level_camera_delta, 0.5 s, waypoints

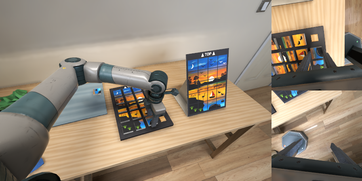R 537 337 100, 0 100 0, 96 0 -29, 128. L 82 569 365, -1 100 0, 29 0 -96, 50. Base. Head 17 44. Camera 611, 0 70 72, 100 0 0

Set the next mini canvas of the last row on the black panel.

R500500500500500500500 L499511500500500500515 B500500500
